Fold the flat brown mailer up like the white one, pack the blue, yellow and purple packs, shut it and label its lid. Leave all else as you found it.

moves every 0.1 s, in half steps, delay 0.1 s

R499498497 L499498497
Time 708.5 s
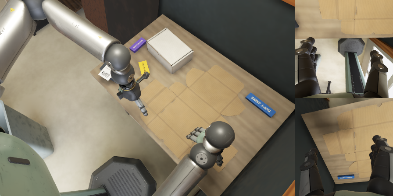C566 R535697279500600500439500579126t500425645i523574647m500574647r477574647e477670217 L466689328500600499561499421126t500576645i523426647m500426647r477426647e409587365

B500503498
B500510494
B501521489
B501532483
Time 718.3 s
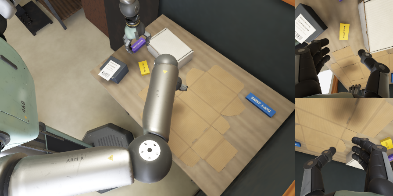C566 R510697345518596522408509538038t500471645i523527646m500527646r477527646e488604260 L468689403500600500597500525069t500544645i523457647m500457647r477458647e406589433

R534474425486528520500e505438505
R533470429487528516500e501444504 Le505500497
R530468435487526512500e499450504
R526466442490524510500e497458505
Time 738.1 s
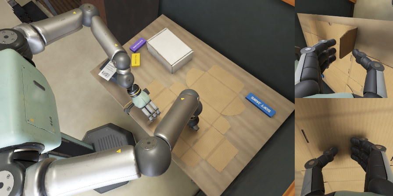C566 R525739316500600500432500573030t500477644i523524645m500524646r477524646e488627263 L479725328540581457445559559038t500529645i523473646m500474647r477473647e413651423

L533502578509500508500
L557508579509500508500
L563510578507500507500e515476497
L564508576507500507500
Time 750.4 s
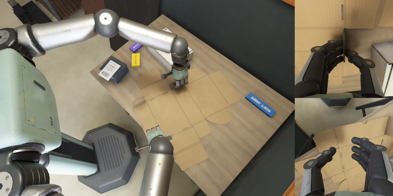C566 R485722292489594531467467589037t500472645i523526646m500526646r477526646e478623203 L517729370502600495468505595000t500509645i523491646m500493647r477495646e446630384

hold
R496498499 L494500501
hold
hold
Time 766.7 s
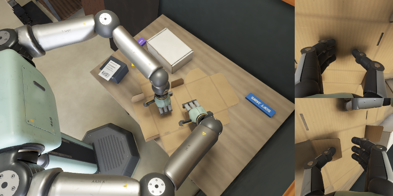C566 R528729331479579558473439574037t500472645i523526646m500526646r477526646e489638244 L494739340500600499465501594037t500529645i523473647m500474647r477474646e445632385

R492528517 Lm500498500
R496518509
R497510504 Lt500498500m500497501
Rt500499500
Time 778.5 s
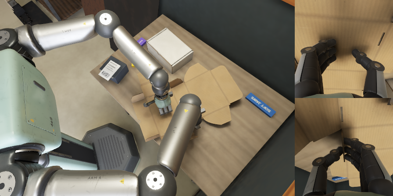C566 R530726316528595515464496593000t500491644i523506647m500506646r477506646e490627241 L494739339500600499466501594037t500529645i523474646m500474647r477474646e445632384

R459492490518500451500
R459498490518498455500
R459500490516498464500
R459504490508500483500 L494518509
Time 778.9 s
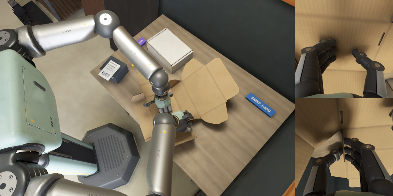C566 R523725314556579526462496593000t500491644i523506647m500506646r477506646e488631227 L494739339500600499466501594037t500529645i523474646m500474647r477474647e445632384

R461510490499500504500 Lt500506501r500498500
R461516490492500517500i500484492r500489495
R463522490489498524500 Lt500505501m500497500
R467526491488498528500 Lt500504501
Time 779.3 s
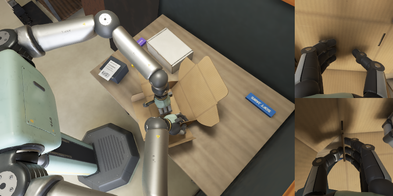C566 R517727311550583524463496593000t500492644i523507647m500506646r477505645e487632227 L494739339500600499466501594038t500530645i523474646m500474647r477474646e445632384

R471526490490500529500e504492519
R479524494491500525500e504496519 Lm500497501
R484520497492500519500 Lt500504501i500497502
Lt500503501m500498501
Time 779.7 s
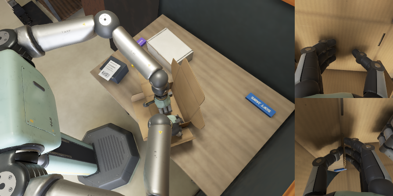C566 R513730310537591519464495593000t500492644i523507648m500506646r477505645e488631229 L494739339500600499466501594038t500529645i523473646m500473646r477473646e445632384

hold
Rt500522488i500482491r500490497
hold
L496508507t500504501i500495502m500496501r500496501
L493484507t500505501
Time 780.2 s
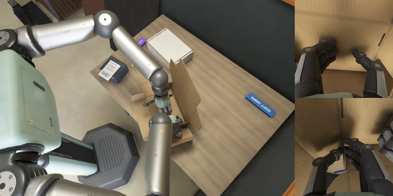C566 R512731310536591519464495593000t500492644i523507648m500506646r477505646e488631230 L493739339500600499466501594040t500530645i523473647m500473647r477473647e445632385

L489450504502502498500i500495501m500496501r500498500
L488410500500504498500t500500499i500500499m500499500
R494508499 L480396506494500499500t500498499i500502498m500501499r500501499e484436540
L471404523480488500500t500497499m500502499r500501500
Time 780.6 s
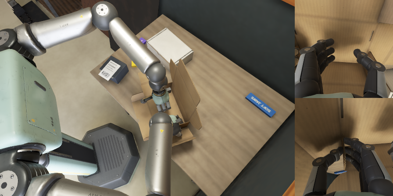C566 R513731310536591519464495593000t500492644i523507648m500506646r477505646e488631229 L491723340501600498467502594045t500532645i523470647m500470647r477471647e443622391

L465424540465478501500
L460452553455470501500i500501500
Rt500521488i500481490m500488495r500490495 L460472557449466500500
L462480553447464501500
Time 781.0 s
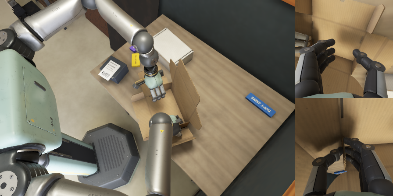C566 R512731310536591519464495593000t500492644i523507648m500506646r477505646e488631229 L483711350505595468448530580042t500531645i523471647m500471647r477471647e424623419

L468484548448464504500
L473488541449466508500
L481492533448466514500e413540545
L491498525449468518500
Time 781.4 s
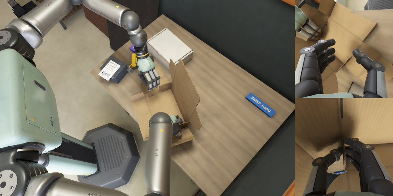C566 R512731310536591519464495593000t500492644i523507648m500506646r477505646e488631229 L478707358513576437428551547042t500531645i523472647m500471647r477471647e401633435

L499502516450470522500
L507506507452472527500
L512510502451474529500
Rt500521489i500480489 L515512499451476531500
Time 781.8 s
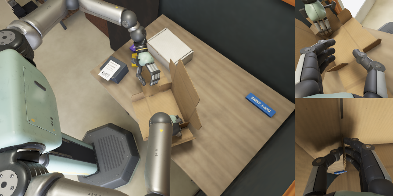C566 R512731310536591519464495593000t500492644i523507648m500506646r477505646e488631229 L479708361516551416412546511042t500531645i523472647m500471647r477471647e394643436

L515512497453476531500
L515512497453476531500
L513512497453476531500
L511512494455476530500
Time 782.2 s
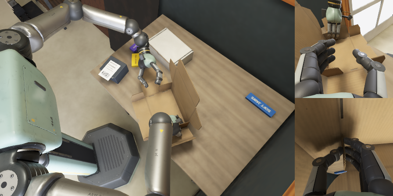C566 R512731310536591519464495593000t500492644i523507648m500506646r477505646e488631229 L483710360523523405404521482042t500531645i523472647m500471647r477471647e392657433

L512514492462480525500
L517528489474486517500
L517536485486492507500
L510534490495498503500
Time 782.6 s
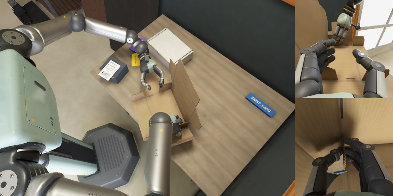C566 R512731310536591519464495593000t500492644i523507648m500506646r477505646e488631229 L486715359531508405405504469042t500531645i523472647m500471647r477471647e390666429

Ri500479488r500491496 L503524495
hold
L498512502r500498500
Lr500497500
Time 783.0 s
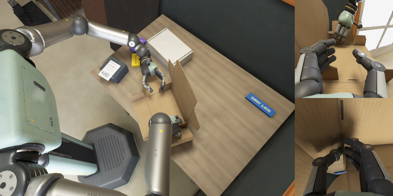C566 R512731310536591519464495593000t500492644i523507647m500506646r477505646e488631229 L487717358531506405405504469042t500531645i523472647m500471647r477474647e393669426

hold
R500500500500500500500 Lr500495500
hold
Lr500494501
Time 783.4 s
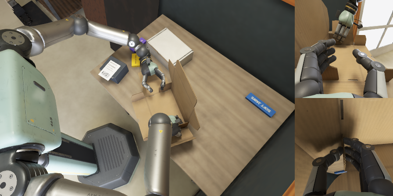C566 R512731310537591519464495593000t500492644i523507647m500506646r477505646e488632229 L487717358531506405405505469042t500531645i523472647m500471647r477474646e393669426

Lr500494501
R500500500500500500500
Lr500494501
hold
hold
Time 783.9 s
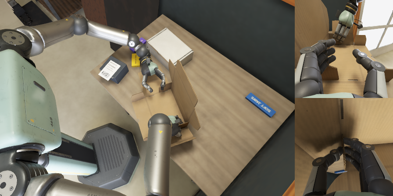C566 R512731310537591519465495593000t500491644i523507647m500506646r477506646e488632229 L487717358531506405405505469042t500531645i523472647m500471647r477472647e393669426

Rt500520490i500482491m500490496r500491496 Lr500494500
Rt500510495i500490495m500495498r500496498
Rt500499500i500499500m500499500r500500501
Ri500501500m500501500r500501500
hold
Rt500500499i500501499m500501499r500501499
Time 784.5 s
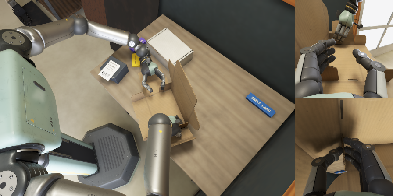C566 R512731310537591519464495593001t500489645i523509648m500508646r477507646e488632229 L487717358531506405405505469042t500531645i523472647m500471647r477472646e393669426

Rt500499500i500501500m500502500r500502500
Rt500495500i500506499m500506500r500507500
Rt500489500i500510499m500509500r500510500
Rt500486500i500512499m500512500r500512500 Lr500495501
Ri500510499m500510500r500511500
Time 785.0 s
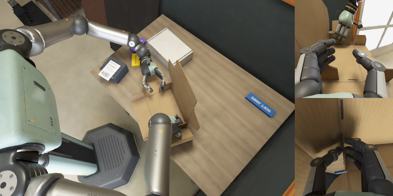C566 R512731310537591519464495593013t500484644i523515647m500514646r477514646e488632229 L487717358531506405405505469042t500531645i523472647m500471647r477471646e393669426

Rt500494500i500506500
hold
Rm500502500
hold
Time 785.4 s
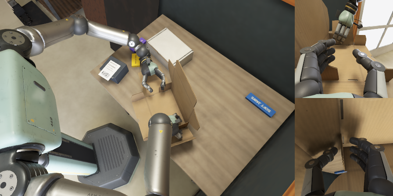C566 R512731310537591519464495593029t500476645i523522646m500522646r477523646e488632229 L487717358531506405405505469042t500531645i523472647m500471647r477471647e393669426

R496484499497498504500
R490462498 Lr500496500
R477444493
R460436486500500498500
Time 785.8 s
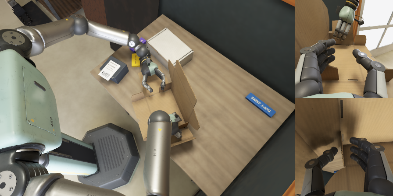C566 R510724309535592518464495593030t500476645i523522646m500523646r477523646e488628228 L487718358531506405405505469042t500531645i523472647m500471647r477471647e393669426

R437450477503502496500 Lr500496500
R416476470505502495500e496488479
R403496464506502493500e499498487
R403502466506502493500e502508500
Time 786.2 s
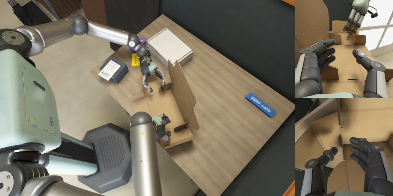C566 R492717303539589521464494593030t500476645i523522646m500523646r477523646e487624223 L487718358531506405405504469042t500531645i523472647m500471647r477472646e393669426

R422520474505502495500e500522510
R448546483 Lr500496501
R473556490
R489550494
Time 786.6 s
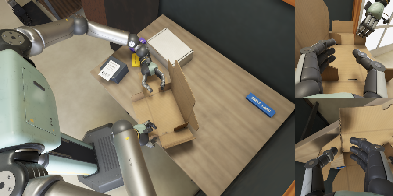C566 R480725299542588523465492593030t500476645i523522646m500523646r477523646e487631225 L487718358531506405405504469042t500531645i523472647m500471647r477472647e393669426

R496532497
R498514498
R500502500 Lr500495500
hold
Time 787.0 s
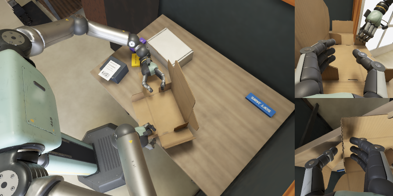C566 R480729298542588523465492593030t500476645i523522646m500523646r477523646e487635224 L487718358531507405405504469042t500531645i523472647m500471647r477472647e393669426

hold
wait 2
R500498498
hold
Lr500494501
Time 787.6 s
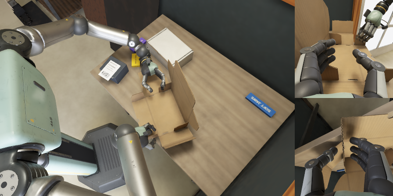C566 R480729298542588523465492593030t500476645i523522646m500523646r477523646e486635224 L487718358531506405405504469042t500531645i523472647m500471647r477471647e393669426

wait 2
Rt500501500i500498500m500499500r500499500
Rt500504500i500496500m500496500r500496500
hold
Rt500504500i500496500m500496500r500496500
Rt500504500i500496500m500496500r500496500
Rt500504500i500496500m500496500r500496500 Lr500496500
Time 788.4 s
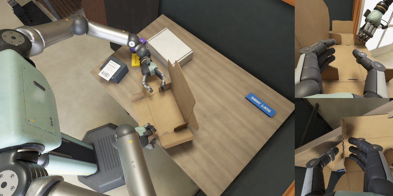C566 R480729298542588523465492593022t500479644i523518646m500519646r477519646e486635224 L487718358531506405405504469042t500531645i523472647m500471647r477471647e393669426

Rt500504500i500495500m500496500r500496500
Rt500504500i500495500m500496500r500496500
Rt500504500i500495500m500496500r500496500
Rt500504500i500495500m500496500r500496500
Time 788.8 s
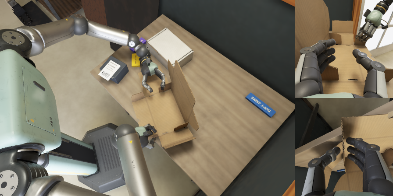C566 R480729298542588523465492593014t500484644i523513646m500515646r477515646e486635224 L487718358531506405405504469042t500531645i523472647m500471647r477472647e393669426

Rt500504500i500495500m500496500r500496500
Rt500504500i500495500m500496500r500496500
Rt500504500i500495500m500496500r500496500
Rt500504500i500496500m500496500r500496500
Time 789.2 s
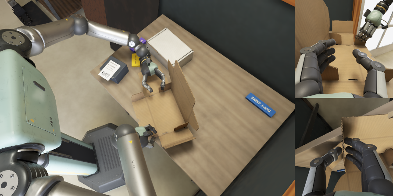C566 R480729298542588523465492593005t500488645i523508647m500510646r477510646e486635224 L487718358531506405405504469042t500531645i523472647m500471647r477472647e393669426

Rt500499500i500500499m500496500r500496500
Ri500500499m500496500r500496500
Rt500505498i500495498m500498499r500499499
Rt500515493i500491497m500495497r500495497
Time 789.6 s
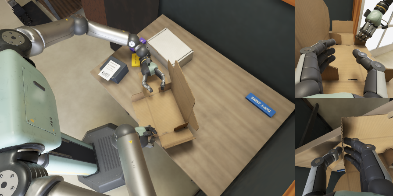C566 R480729298542588523465492593002t500487645i523508646m500506647r477506646e486635224 L487718358531506405405504469042t500531645i523472647m500471647r477472647e393669426

Rt500524488i500486495m500491495r500491495
Rt500524487i500486494m500489495r500490495
Rt500522488 Lr500495500
R502496502499500506500i500485493m500489495
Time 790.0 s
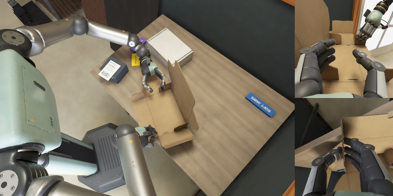C566 R480729299541588523465492593000t500491644i523506647m500506646r477506645e486635224 L487718358531506405405504469042t500531645i523472647m500471647r477472647e393669426

R505494505495500513500
R513492507490500527500r500489495
R523490509486500540500
R531490510484500550500
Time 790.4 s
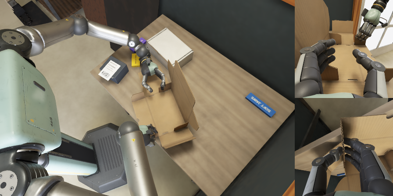C566 R481729299532593519466492594000t500491644i523506647m500506646r477506645e487632223 L487718358531507405405504469042t500531645i523472647m500471647r477471646e393669426

R534492511483500554500e509476535
R536496512480500559500
R536500514479500561500
R532506515482502560500e513492607 Lr500498500
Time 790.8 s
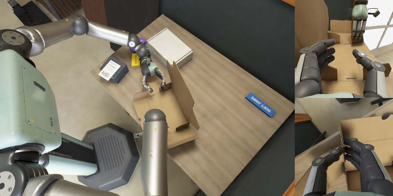C566 R489727302487599504469492595000t500491644i523505647m500506646r477507645e489627234 L487718358531507405405504469042t500531645i523472647m500471647r477470646e393669426

R530512512483502554500e506486630
R531518508490502531500e500494600 Lr500499500
R527524508e497512555 Lr500499501
R524528503501500494500t500519490r500485493e498516520 Lr500499501
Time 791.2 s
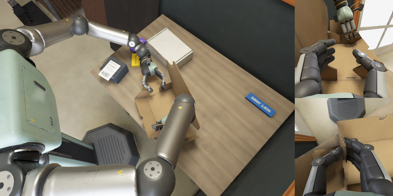C566 R494728305458591496473492596000t500492643i523505646m500507646r477508647e490625253 L487718358531506405405504469042t500531645i523472647m500471647r477470646e393669426

R522534501503500486500t500520489i500488494r500487494 Lr500500501
R521538498504500482500
R516538499506500481500 L499508496500500502500
R508532500506500483500t500517491i500487494r500483492e501520476 L498508498503500495500
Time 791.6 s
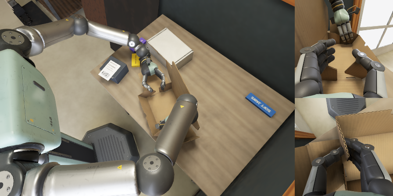C566 R499732306466594498472492596000t500495641i523505646m500508646r477512648e490627251 L487718358531506405405504469041t500530645i523472647m500471647r477470647e393670426

R505528497503500486500 L494512499504500489500r500500499
R501522496 L494514499505500485500
L496514499507500485500
L496516499507500485500
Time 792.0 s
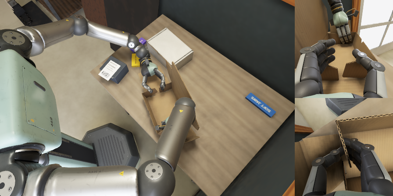C566 R500734306471596500471491595000t500495641i523505646m500509647r477513649e490628249 L487719358532506405406515469041t500530645i523472647m500471647r477471646e393670426

Rt500516492m500486493r500481490 L494518499505500485500
L494518499504500489500r500501500
hold
Lt500504501
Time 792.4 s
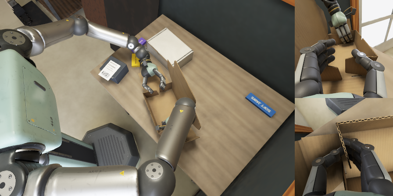C566 R501735306472596500471491595000t500495641i523504646m500509646r477512648e490628249 L487720358532506406408525470039t500528644i523472647m500471647r477470646e392670426

hold
R498500500500500500500 Lt500505501
Lt500506501r500502500
R500500500
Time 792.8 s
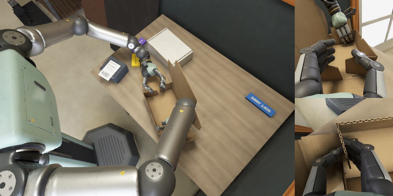C566 R501735306471596500471491595000t500494642i523505646m500508646r477512648e490628250 L487720358532506406408525470038t500527644i523472647m500471647r477470646e392670426

Lt500507501
Rt500516492i500489495m500488494r500484492
Rt500507497i500495498m500494498r500493497 Lt500508501
Rt500499500i500501500m500501500r500501500 Lr500502500
Lt500508501
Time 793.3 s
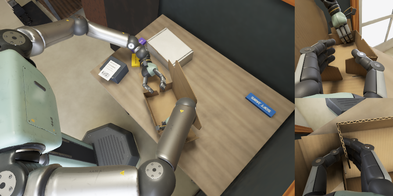C566 R501735306471596500471491595000t500493642i523505646m500509647r477513648e490628250 L487720358532506406408525470039t500528645i523472647m500471647r477471646e392670426

Rt500499500 Lt500509501r500503500
Ri500501500m500501500r500500499
Rt500499500i500502500m500502500r500502500 Lt500510501
Rt500493500i500507499m500507499r500506499
Rt500486502i500513500m500509500r500509499
R498500498t500482502i500515500m500511500r500509499 Lt500510502r500502501
